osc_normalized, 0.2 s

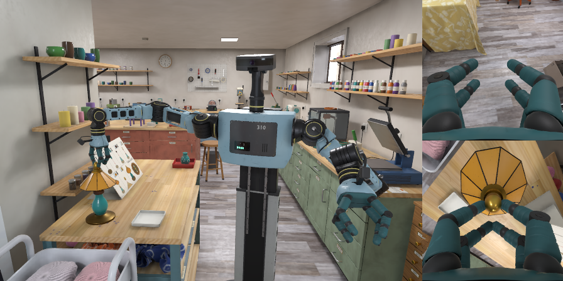R 259 -671 1068, 0 0 -100, -38 -93 0, 18, tips 17 -16 130, 19 18 131, -19 5 126, -19 -5 127. L 598 348 1110, 80 14 -58, 17 -98 0, 41, tips 18 29 131, 19 -29 131, -19 -29 131, -19 29 131. Base. Camera 1234 208 1441, -92 -32 -21, -33 94 1

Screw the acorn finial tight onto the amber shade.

[0.008, 0.011, 0.000, -0.001, -0.001, -0.187, 0.94, 0.000, 0.000, 0.000, 0.000, 0.000, 0.000, 0.000, 0.000, 0.000, 0.000, 0.000, 0.000, 0.000, 0.000, 0.000, 0.000, 0.000, 0.000, 0.26, 0.000, 0.000, 0.000, 0.000, 0.000, 0.000, 0.000, 0.000, 0.000, 0.000, 0.000, 0.000, 0.000, 0.000, 0.000]
